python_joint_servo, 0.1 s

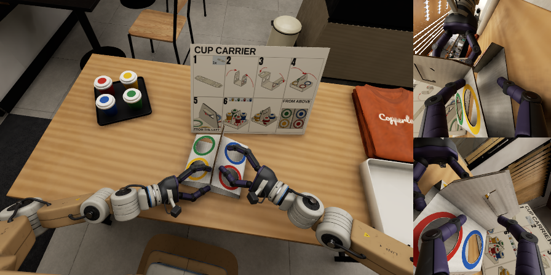R joints 80 53 -106 120 13 -4 102, 439 -59 109, 45 88 -15, 53 -13 84, 58, tips 0 -38 146, 0 37 147. L joints 32 35 -63 127 -5 -31 71, 385 -11 48, 55 -80 -23, -50 -10 -86, 59, tips 0 37 146, 0 -39 146. Torso joints 369. Base. Camera 179 -38 678, 49 8 -87, 22 -97 3
right.servo_j([1.399, 0.930, -1.858, 2.092, 0.224, -0.065, 1.776])
right.gripper.move(0.058)
right.move_thumb(0.000, -0.038, 0.146)
right.move_index(0.000, 0.037, 0.147)
left.servo_j([0.552, 0.618, -1.105, 2.211, -0.081, -0.546, 1.234])
left.gripper.move(0.059)
left.move_thumb(0.000, 0.037, 0.146)
left.move_index(0.000, -0.039, 0.146)
torso.move(0.369)
base.move(0.000, 0.000, 0.000)

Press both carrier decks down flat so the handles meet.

right.servo_j([1.393, 0.911, -1.860, 2.077, 0.215, -0.071, 1.802])
right.gripper.move(0.059)
right.move_thumb(0.000, -0.039, 0.146)
left.servo_j([0.624, 0.586, -1.119, 2.219, -0.179, -0.687, 1.405])
left.gripper.move(0.063)
left.move_thumb(0.000, 0.042, 0.146)
left.move_index(0.000, -0.038, 0.146)
